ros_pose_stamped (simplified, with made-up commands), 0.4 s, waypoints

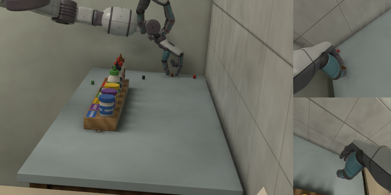R 778 68 337, 0 0 -100, 100 3 0, 46, tips 21 24 153, 34 91 154, 9 91 154. L 769 779 26, 3 1 -100, -99 -11 -3, 12, tips 21 -36 153, 23 -80 155, 9 -55 93. Base. Camera 1040 -1432 554, -17 94 -29, 98 20 7
right_pose: {position: {x: 0.7784, y: 0.0685, z: 0.3366}, orientation: {x: 0.698, y: 0.716, z: 0.000, w: 0.000}}
right_gripper: {position: 0.0463}
right_thumb: {thumb_x: 0.0210, thumb_y: 0.0245, thumb_z: 0.1533}
right_index: {index_x: 0.0338, index_y: 0.0908, index_z: 0.1540}
right_middle: {middle_x: 0.0090, middle_y: 0.0915, middle_z: 0.1542}
left_pose: {position: {x: 0.7689, y: 0.7795, z: 0.0260}, orientation: {x: -0.744, y: 0.668, z: -0.007, w: 0.011}}
left_gripper: {position: 0.0116}
left_thumb: {thumb_x: 0.0211, thumb_y: -0.0356, thumb_z: 0.1532}
left_index: {index_x: 0.0232, index_y: -0.0804, index_z: 0.1547}
left_middle: {middle_x: 0.0088, middle_y: -0.0548, middle_z: 0.0930}
base: {forward: 0.0000, left: 0.0000, turn_left: 0.000}

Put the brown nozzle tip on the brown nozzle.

right_pose: {position: {x: 0.7781, y: 0.0681, z: 0.3369}, orientation: {x: 0.698, y: 0.716, z: 0.000, w: 0.000}}
right_gripper: {position: 0.0462}
right_thumb: {thumb_x: 0.0210, thumb_y: 0.0245, thumb_z: 0.1534}
right_middle: {middle_x: 0.0090, middle_y: 0.0912, middle_z: 0.1542}
left_pose: {position: {x: 0.7685, y: 0.7790, z: 0.0212}, orientation: {x: -0.744, y: 0.668, z: -0.008, w: 0.011}}
left_gripper: {position: 0.0065}
left_thumb: {thumb_x: 0.0210, thumb_y: -0.0401, thumb_z: 0.1532}
left_index: {index_x: 0.0232, index_y: -0.0769, index_z: 0.1547}
left_middle: {middle_x: 0.0088, middle_y: -0.0547, middle_z: 0.0931}
base: {forward: -0.0002, left: 0.0000, turn_left: 0.000}
